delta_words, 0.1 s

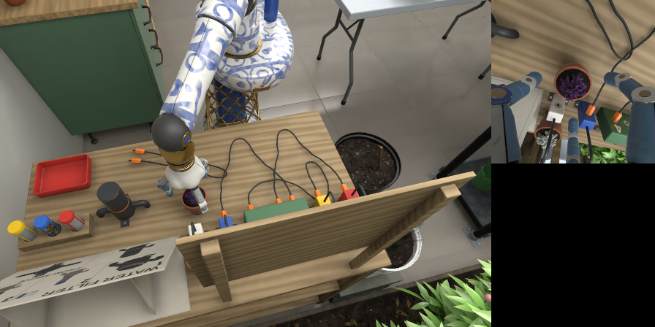R -137 712 352, 1 100 0, 100 -1 5, 99, tips 0 -58 147, 50 29 147, -50 29 147. Base. Camera 818, 0 85 52, 100 0 0

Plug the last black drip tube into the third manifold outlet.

R down 24 away 1 tipaway 0 open 1t500500500i500500500m500500500 B500500500
